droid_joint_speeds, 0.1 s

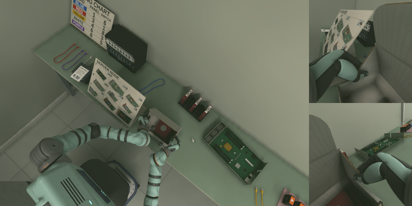R joints 18 12 -28 98 -12 -65 143, 559 -121 991, 74 49 -46, 55 -84 0, 0, tips 13 33 105, 17 45 106, 4 45 104. L joints 40 11 -50 85 109 129 -72, 543 96 993, 81 -5 -59, -5 -100 2, 0, tips 15 -34 104, 18 -45 105, 3 -42 104. Torso joints 369. Base. Camera 197 -113 2149, 35 19 -92, 67 -73 10

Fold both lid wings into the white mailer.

[-0.11, 0.01, -0.03, -0.05, -0.16, 0.15, 0.07, 1.00, 0.000, 0.000, 0.000, 0.000, 0.000, 0.000, 0.000, 0.000, 0.000, -0.27, 0.13, -0.28, -0.01, -0.17, -0.69, 1.01, 1.00, 0.000, 0.000, 0.000, 0.000, 0.000, 0.000, 0.000, 0.000, 0.000, 0.000, 0.000, 0.000, 0.00]
